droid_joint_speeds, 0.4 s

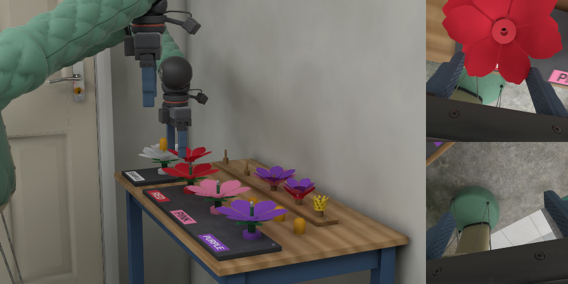R joints 115 72 -85 124 -67 108 -123, 547 -372 362, 0 0 -100, 0 -100 0, 110. L joints 115 46 -114 128 101 -76 97, 589 146 136, -1 1 -100, 34 -94 -1, 77. Torso joints 541. Camera 611 -1721 565, 4 98 -21, 100 -4 -1

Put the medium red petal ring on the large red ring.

[0.00, 0.00, 0.00, 0.00, 0.00, 0.00, 0.00, 0.00, 0.01, 0.00, -0.05, 0.05, -0.14, 0.06, 0.07, 0.40, 0.003]
